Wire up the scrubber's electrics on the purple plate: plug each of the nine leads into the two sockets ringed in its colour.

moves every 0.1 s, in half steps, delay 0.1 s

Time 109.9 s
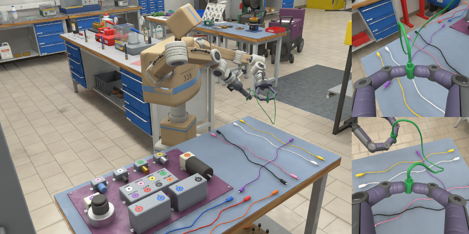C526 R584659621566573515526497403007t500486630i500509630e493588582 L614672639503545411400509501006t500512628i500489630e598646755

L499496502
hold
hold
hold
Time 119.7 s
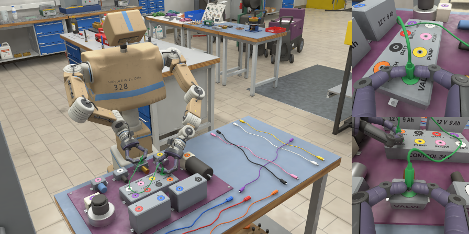C526 R446715572550545426418498443007t500486630i500510631e385646578 L472713545448542425418502557006t500512628i500489629e517665650

R492484514t500491500i500512499
R486478519t500494500
R487478517i500507500
R490482514
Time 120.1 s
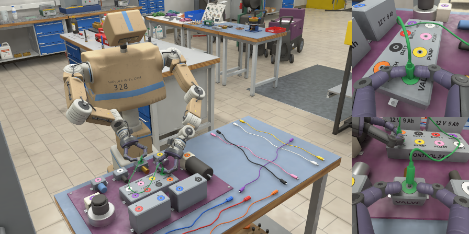C526 R445713574550545426418498443024t500478630i500519631e381649578 L472713545448542425418501557006t500512628i500489629e517665650

hold
hold
Rt500501500
hold
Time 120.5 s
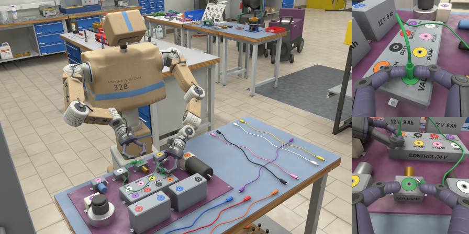C526 R443711576550545426418498443027t500478630i500521631e378650578 L472713545448542425418501557006t500512628i500489629e517665650

hold
hold
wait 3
R501494498502498501500 L499500504e502492494
R500486492504496501500 L498478501502502501500e510484495
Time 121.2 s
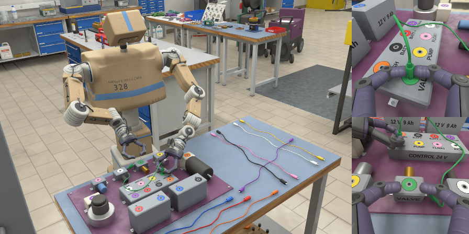C526 R443711576550544426418498443026t500479630i500521631e379650578 L472713545448542425418501557006t500512628i500489629e517665650

R501470484508492502500 L493436494499504504500e517472491
R500458479510488503500 L490390485493504508500e521462485
R497448476510488503500 L489370482491506508500e518450482
R495446474510490503500 L486372483489510509500e511450478
